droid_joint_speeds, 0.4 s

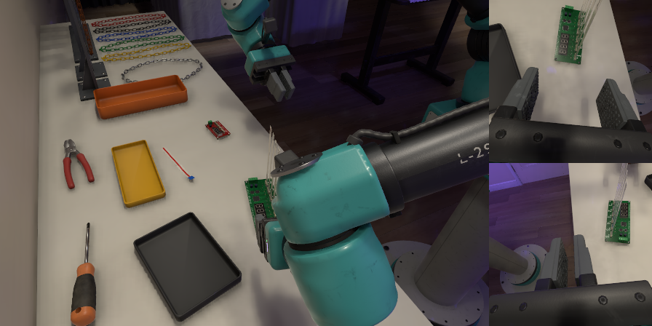R joints 7 44 82 45 77 56, 634 -191 162, -13 90 -41, 99 14 0, 12. L joints -1 59 58 32 73 71, 753 119 122, -12 -77 -62, -99 16 -1, 72. Camera 912 395 517, -23 -72 -66, -95 30 1

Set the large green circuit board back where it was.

[0.00, 0.00, 0.00, 0.00, 0.00, 0.00, 0.87, 0.02, -0.05, -0.04, -0.02, 0.09, 0.04, 0.24]
